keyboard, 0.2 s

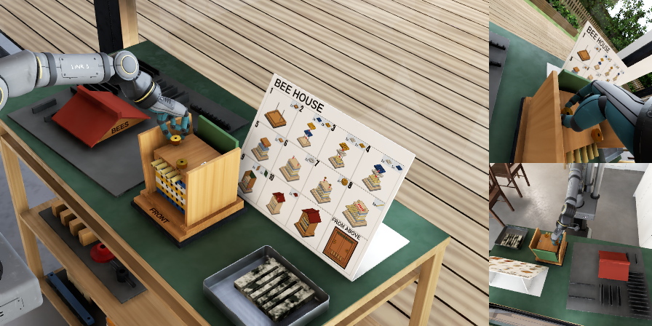R -150 957 1365, 1 100 1, 100 -1 4, 8, tips 15 26 104, 14 55 105, 5 38 52. Base. Camera 1131, 0 60 80, 100 -1 0

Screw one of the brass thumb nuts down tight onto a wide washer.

> q2 index 0 1 0
